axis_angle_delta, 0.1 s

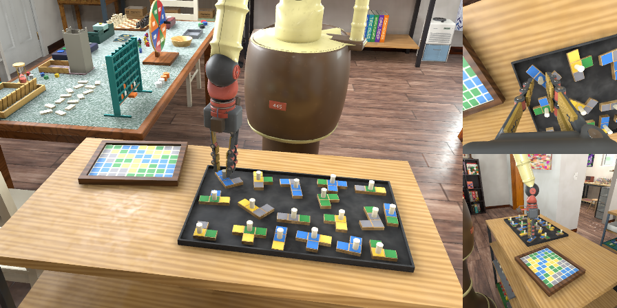R 563 -26 54, 0 0 -100, -7 100 0, 28. Camera 1436 408 668, -78 -37 -51, -43 90 0

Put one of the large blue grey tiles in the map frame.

position: 0.0 0.0 -1.0; rotation: -0.19 -0.97 -0.15 0.2
